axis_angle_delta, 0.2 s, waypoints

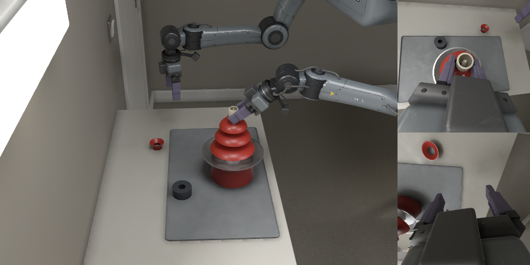R 537 -332 1041, 0 0 -100, 0 -100 0, 94. L 413 4 1110, 66 -32 -68, -44 -90 0, 37. Base. Camera 850 1208 1918, -21 -80 -56, -96 27 -2

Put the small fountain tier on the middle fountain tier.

right position: 0.0 0.0 0.0
left position: 0.0 0.0 -0.1; gripper: 2.8
base: 0.0 0.0 0.0
